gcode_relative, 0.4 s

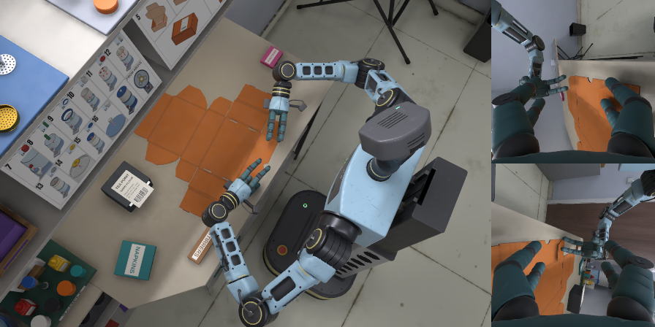R 360 -63 99, -33 88 -34, -12 32 94, 89, tips 19 -53 131, 19 53 131, -19 53 131, -19 -53 131. L 351 70 68, -21 -92 -34, 8 33 -94, 90, tips 18 53 131, 19 -53 131, -19 -53 131, -19 52 131. Base. Camera 225 529 1491, 12 -31 -94, -88 -48 5

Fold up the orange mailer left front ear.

T1 G91 G1 X-1.0 Y2.9 Z-17.9 A0.0 B0.0 C0.0 S90.0
T2 G91 G1 X0.3 Y1.4 Z3.2 A0.0 B0.0 C0.0 S90.5
